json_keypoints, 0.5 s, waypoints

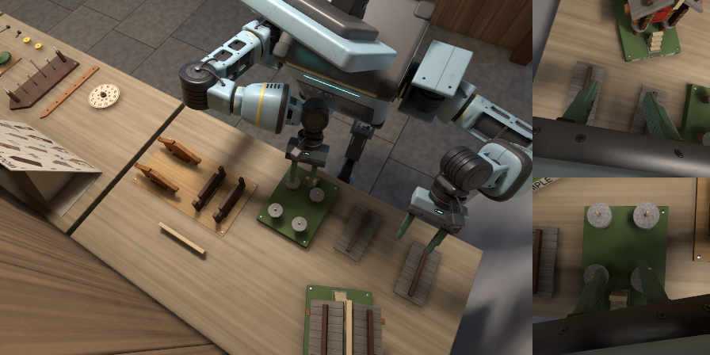R 412 37 128, 46 10 -88, 22 -98 0, 42. L 461 361 206, 55 0 -84, 0 -100 0, 60. Base. Camera 798 188 969, -37 -26 -89, -49 87 -5
{"right": {"points": [356.2, 25.2, 233.1, 405.2, 67.6, 127.4, 418.7, 7.0, 127.6]}, "left": {"points": [395.7, 360.6, 306.5, 461.6, 320.8, 206.2, 461.3, 400.8, 206.1]}, "base": [0.0, 0.0, 0.000]}

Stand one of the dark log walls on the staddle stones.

{"right": {"points": [436.2, -144.2, 229.9, 491.7, -111.7, 124.5, 494.5, -169.9, 124.2]}, "left": {"points": [395.9, 360.6, 306.4, 461.8, 320.8, 206.0, 461.5, 400.8, 206.0]}, "base": [0.0, 0.1, 0.000]}
